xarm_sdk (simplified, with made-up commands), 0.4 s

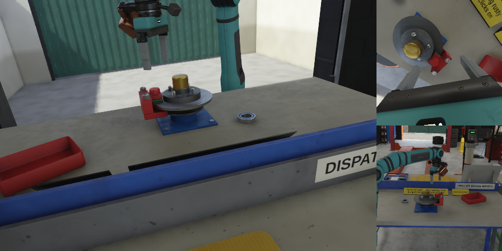R 415 -520 217, 0 0 -100, 66 -75 0, 100. Camera 1168 -785 371, -82 38 -42, 45 89 -8
arm.set_servo_cartesian([415.4, -519.8, 217.1, 179.9, -0.3, 41.6])
arm.set_gripper_position(773)

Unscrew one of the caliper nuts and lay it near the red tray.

arm.set_servo_cartesian([411.2, -530.7, 214.8, 180.1, 0.0, 38.3])
